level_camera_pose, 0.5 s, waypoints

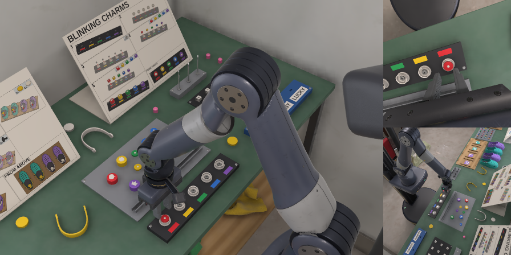R -75 1024 713, 1 100 -1, -62 0 -78, 28. Base. Camera 1874, 0 71 70, 100 0 0
R481756428501600499438500422028 B500500500

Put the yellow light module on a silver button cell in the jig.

R463756468
